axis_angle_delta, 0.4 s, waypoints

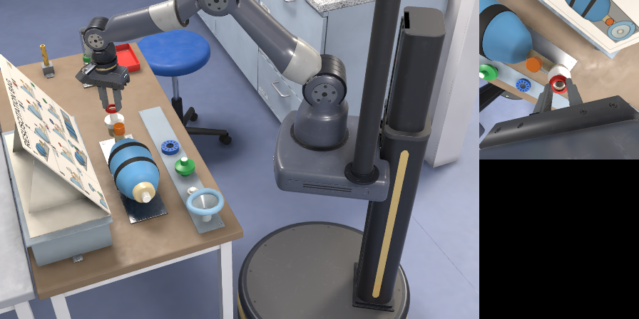R 640 47 154, -1 1 -100, 99 -13 -1, 29. Base. Camera 36 1440 1214, 13 -75 -65, -99 -17 -1

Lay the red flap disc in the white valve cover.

position: 0.0 0.0 -1.1; gripper: 2.7
base: 0.0 0.0 0.0
